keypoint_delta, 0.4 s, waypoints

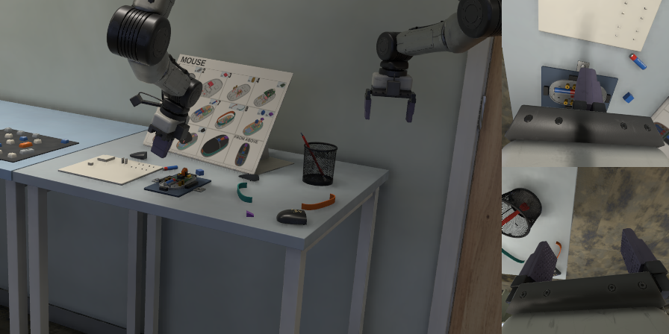R 370 345 1792, 0 100 0, 100 0 -8, 94. L -199 460 1740, -31 94 15, 43 0 90, 0. Base. Camera 542, 2 27 96, 100 -6 0

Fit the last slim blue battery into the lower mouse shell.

R500500500 L498519600535500527513500533 B500500500
